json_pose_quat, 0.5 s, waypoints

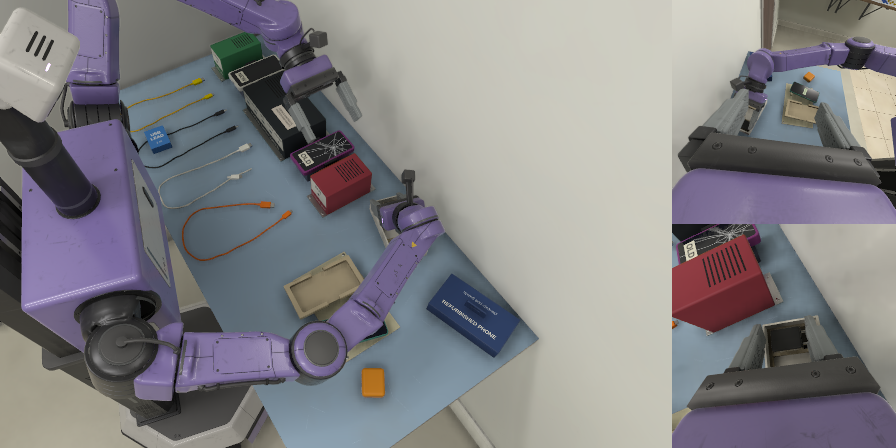R 624 39 49, 1 76 -66, 100 -1 0, 56. L 500 76 320, 22 -84 -50, -97 -26 1, 94. Base. Camera 300 -546 1023, 17 50 -85, 95 -31 0
{"right": {"position": [0.624, 0.039, 0.049], "rotation": [0.291, -0.648, -0.639, -0.296], "gripper": 0.056}, "left": {"position": [0.500, 0.076, 0.320], "rotation": [0.308, 0.689, -0.524, 0.396], "gripper": 0.094}, "base": [0.000, 0.000, 0.000]}

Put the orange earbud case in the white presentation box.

{"right": {"position": [0.615, 0.020, 0.072], "rotation": [0.290, -0.651, -0.636, -0.297], "gripper": 0.066}}
